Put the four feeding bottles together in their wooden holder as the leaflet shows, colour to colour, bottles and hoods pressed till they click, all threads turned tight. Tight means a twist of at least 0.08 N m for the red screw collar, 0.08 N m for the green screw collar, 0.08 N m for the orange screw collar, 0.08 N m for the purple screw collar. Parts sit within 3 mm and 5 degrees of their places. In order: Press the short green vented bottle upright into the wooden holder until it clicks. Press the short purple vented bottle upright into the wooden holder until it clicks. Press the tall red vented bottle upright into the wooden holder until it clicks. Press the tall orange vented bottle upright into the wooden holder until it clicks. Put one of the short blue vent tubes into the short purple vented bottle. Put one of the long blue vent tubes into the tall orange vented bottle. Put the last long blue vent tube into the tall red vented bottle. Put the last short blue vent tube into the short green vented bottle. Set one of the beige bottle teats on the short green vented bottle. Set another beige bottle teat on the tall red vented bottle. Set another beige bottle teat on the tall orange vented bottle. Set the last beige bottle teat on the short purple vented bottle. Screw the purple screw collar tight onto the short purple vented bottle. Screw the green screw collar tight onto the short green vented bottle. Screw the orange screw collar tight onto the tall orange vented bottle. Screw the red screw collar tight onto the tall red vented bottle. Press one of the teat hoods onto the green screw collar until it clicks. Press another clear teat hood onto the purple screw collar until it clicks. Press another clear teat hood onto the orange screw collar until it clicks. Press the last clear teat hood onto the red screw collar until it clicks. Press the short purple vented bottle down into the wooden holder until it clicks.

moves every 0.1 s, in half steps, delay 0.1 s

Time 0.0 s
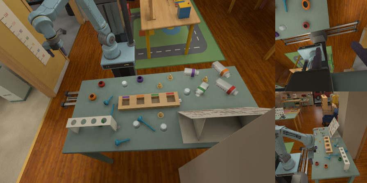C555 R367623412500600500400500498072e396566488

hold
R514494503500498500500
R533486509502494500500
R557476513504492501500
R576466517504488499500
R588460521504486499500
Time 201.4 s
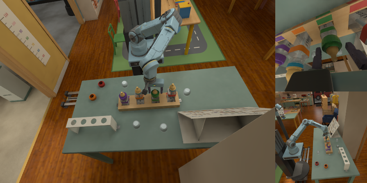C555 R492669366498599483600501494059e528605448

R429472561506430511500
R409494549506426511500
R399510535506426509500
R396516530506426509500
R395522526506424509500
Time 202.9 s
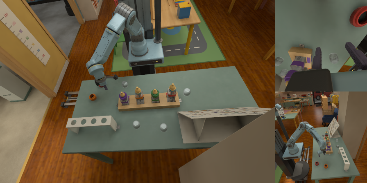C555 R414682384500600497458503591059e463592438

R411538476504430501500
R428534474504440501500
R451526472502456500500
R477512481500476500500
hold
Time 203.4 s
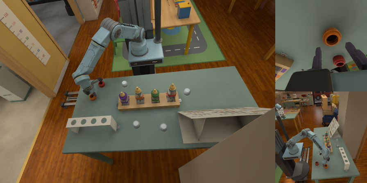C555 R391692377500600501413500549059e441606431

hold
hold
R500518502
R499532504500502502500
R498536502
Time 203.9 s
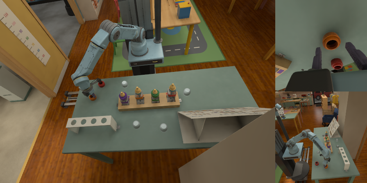C555 R391695377500600501413500548059e441607430

R498526502
R497516504
R495510503
hold
hold
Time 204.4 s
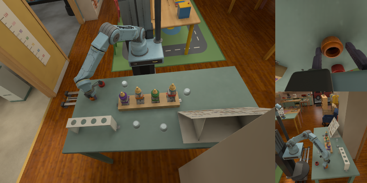C555 R390700378499600500413499549059e440609429

R500500500500500500486
R500500500
hold
hold
hold
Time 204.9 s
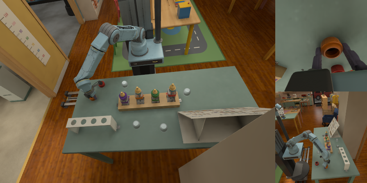C555 R390700378499600500413499549049e440609429

R500500500500500500494
hold
hold
R502474500500494500500
R508446500500488500500
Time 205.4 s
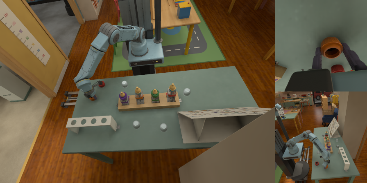C555 R390700378500600501412499548049e440608430

R529426498500474500500
R552418494500460500500
R569420493500454500500e545450529
R577426491500454500500
R584434490502454500500
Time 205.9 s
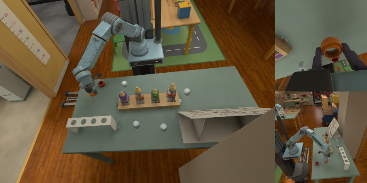C555 R403679377499600500402499518049e450595438

R587434493502452500500
R591438492500452500500
R594440490500454498500
R594444490500454498500
R594450490500454500500
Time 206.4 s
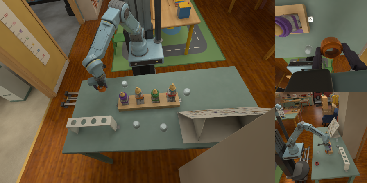C555 R425663375499600500403499478049e459587445

R600450489500452500500
R600454489500454500500
R598460489500454500500
R600464489500454500500
R606472488500454500500
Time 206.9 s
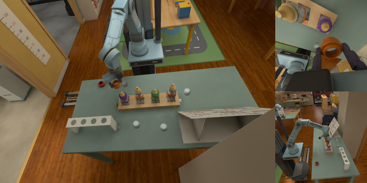C555 R452650372499600500422499438049e468582450

R604484490500456498500
R583500492500462498500
R556514493500472500500
R529514496500486500500
R510506500
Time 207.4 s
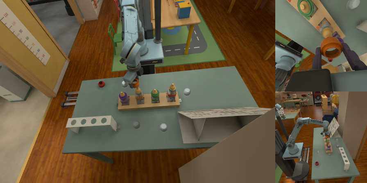C555 R477647369499600500451499413049e475582450

hold
R500500500500500500500
R498504500500494500500
R490518498502466500500
R482536498502434500500
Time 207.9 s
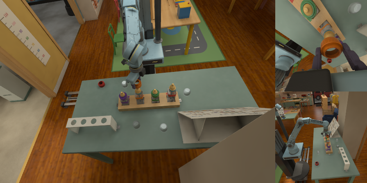C555 R477648369499600500457500410049e474582449

R478550498500416500500
R480552500500410500500
R482542498500416500500
R485530495500430498500
R489518496500448498500
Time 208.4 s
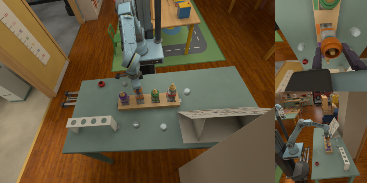C555 R471661368499600501532501405049e466585445

R495510497500468500500
R498504500500484500500
hold
hold
hold
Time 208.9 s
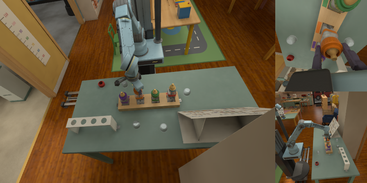C555 R470663368500600501552501414049e465586445

R500504500
R500508500500504500500
R505508503500528500500
R511506504500556502500
R515508505500580500500e534496503
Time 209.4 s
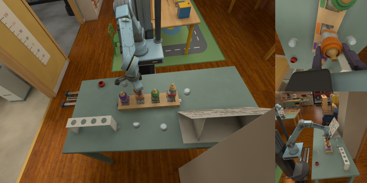C555 R471663368500600500538501408049e466586445

R520508502500596500500
R523508498500604500500
R522508494500604500500
R520508490502608500500
R519508485502608500500
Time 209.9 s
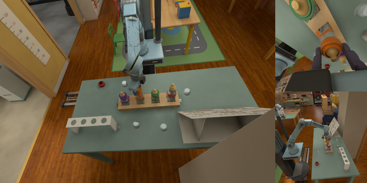C555 R477664368500600500441500419049e477586445

R516508483500608500500
R512508480500610500500
R507508477502610500500
R503508476500608500500
R497508475500610500500
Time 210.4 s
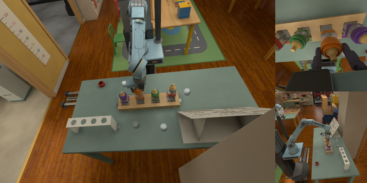C555 R480664363499600500400499497049e484589442

R492508476500610500500
R488508479500610500500
R483508480500610500500
R481508484500608500500e526526481
R478508488500610500500e528524483
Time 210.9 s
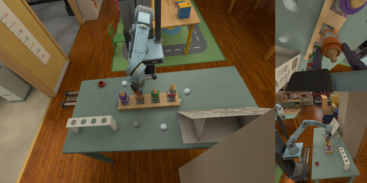C555 R477664357500600500456499590049e492596436

R477508493500610500500e525522487
R474508499500610500500
R477508504500608500500
R478508508500610502500
R479508512500610502500
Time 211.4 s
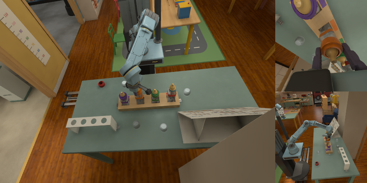C555 R471664357500600501554500584049e499601433

R482508517500610502500
R486508520500610500500
R490508520500610502500e545526499
R496508522500610502500e551532498
R502508523500610502500
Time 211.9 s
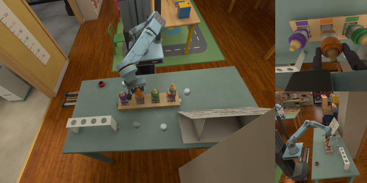C555 R468664363500600501600500497049e508606433

R506508524500612502500
R510508520502608502500
R511508516502594502500
R512506513502578502500e540546492
R507506505502546502500e528538491
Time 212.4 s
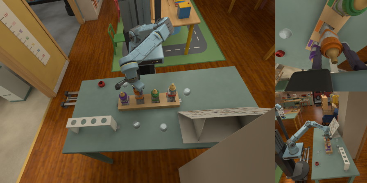C555 R471664368500600500558500419049e520616433

Re511520494
R500506500500504500500
hold
R500506500502500500510
hold
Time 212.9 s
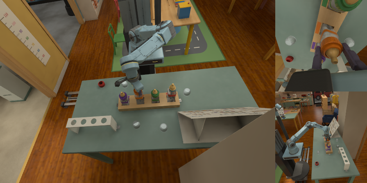C555 R471665368500600500552500415049e521618432

R500504500500500502500
hold
R500500500500498500500
R495498497500478500500
R489496496500450500500
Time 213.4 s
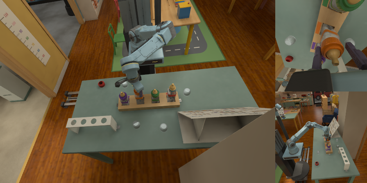C555 R471665368500600501554501416059e522618432

R488496489500422500500
R487500483500402500500
R490500478500394500500
R493498474500392500500
R499500475500392500500
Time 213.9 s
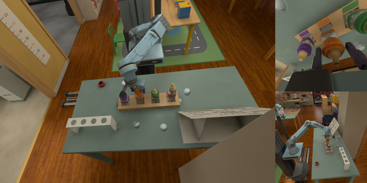C555 R468665363499600501600501497059e509607433

R505500476500392498500
R511498476500392498500
R513498476500390500500
R518500481500394500500e474490499
R523500486500394500500e480492500
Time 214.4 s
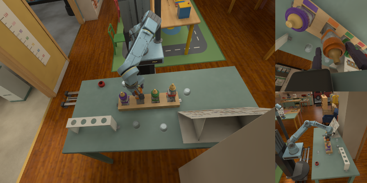C555 R470665357499600500554500584059e499602432

R524500491500390500500
R527500497500390500500
R526498503500392500500
R527500509500392500500
R524500515500392500500
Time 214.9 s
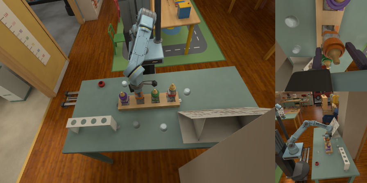C555 R477665356499600500453500588059e493597435

R521500518500392500500
R516500522502390500500
R511500525502392500500
R507500526500390500500
R500498529500390500500
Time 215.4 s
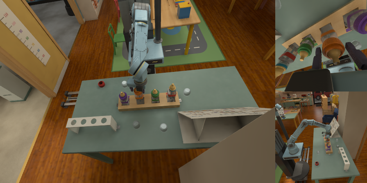C555 R481665362499600500400499504059e486590440

R493500527500392500500e473478521
R489500524500392500500e472480519
R486500522500392500500e466482516
R480500518500396500500e465486513
R477500514500396500500e464492509
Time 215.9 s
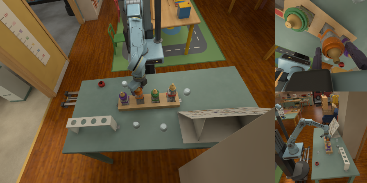C555 R478665368499600500437500422059e479586445

R476500509500394498500e464494507
R475500503500398498500e465498503
R476500497500400500500
R477500493500400500500
R478500489500400500500
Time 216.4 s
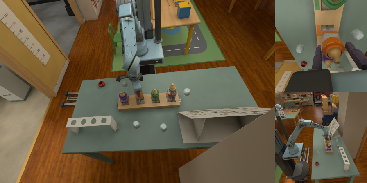C555 R471665369499600501540501408059e467585446

R480500486500406500500
R489500484500420500500
R495500485500438500500
R500500492500468500500
hold
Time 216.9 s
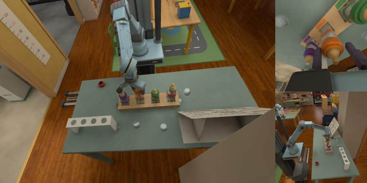C555 R468664366499600500587501450059e462588443

hold
R500502500500500500500
R500500500500500500486
R500500500
hold
hold
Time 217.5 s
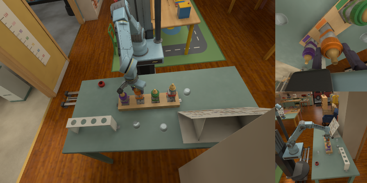C555 R468665366499600500587501451049e462588443

hold
R500500500500500500494
R502502502500508500500
R505504505500532500500
R508506510500560500500
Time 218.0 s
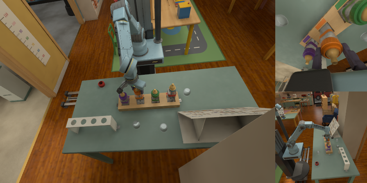C555 R469665366499600500581500442049e462587443

R514506511500582500500
R516508511500596500500
R519508508500600500500
R522508504500604500500
R523508498500604500500
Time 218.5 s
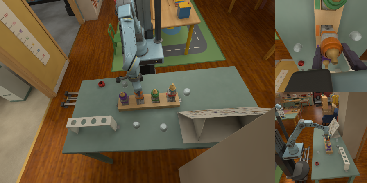C555 R473665369499600500517501401049e468585445

R521508496500604500500
R520508490500606500500
R519508487500608500500
R516508483500610500500
R512508480500608500500e542516484
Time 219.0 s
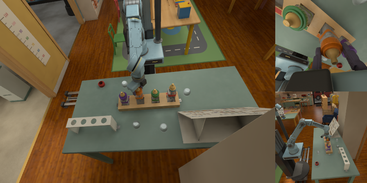C555 R479665366500600500419500441049e480587443

R507508477500608500500
R503508476500608500500
R497508475500608500500
R492508476500610502500
R488508477500612502500
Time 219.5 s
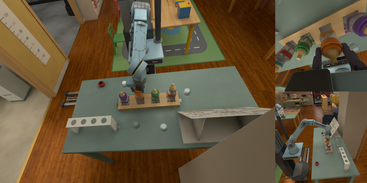C555 R480665360500600500408500538049e489592439

R483508480500608500500
R481508484500606500500
R478508488500608502500
R477508491502608502500
R476508497500608500500e527524487
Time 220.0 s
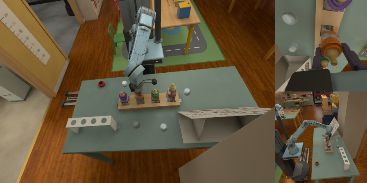C555 R475665357500600501486499599049e495598434

R475508503500608500500
R476508506500610502500
R480508510502608500500
R483508515500606500500
R486508518500610502500
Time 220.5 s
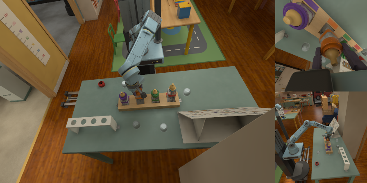C555 R469665359500600500577500564049e502603433

R490508520502608502500
R494508521502610500500e547530497
R500508522500608500500e549534498
R506508524502610502500e551538498
R508508522502606502500e549542498
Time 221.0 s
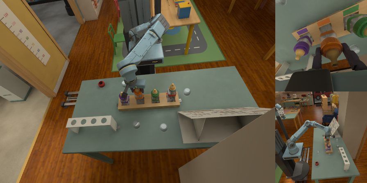C555 R469665365500600500595500467049e513610433

R509506516500592500500
R510506512500572500500
R507506507500548500500
hold
hold
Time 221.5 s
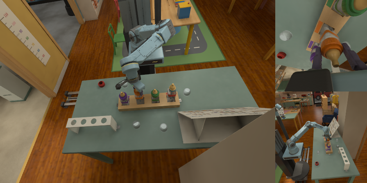C555 R471666367500600500565500424049e520616433

R498504500502506500510
hold
hold
hold
hold
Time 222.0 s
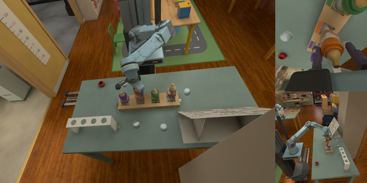C555 R470666367500600501564501423059e520617432

hold
R499476504
R495450507500494500500
R488424508500474500500
R480412508500452500500
